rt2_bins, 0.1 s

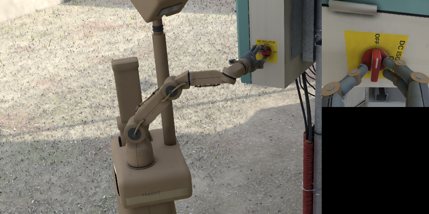R 34 532 1330, -61 79 7, -7 -14 99, 21, tips 0 -18 122, 10 17 123, -10 17 123. Camera 1843 -97 1969, -91 10 -40, 16 98 -10

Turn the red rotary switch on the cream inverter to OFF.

0 130 126 128 128 128 128 187 128 125 128 128 131 128 128 131 128
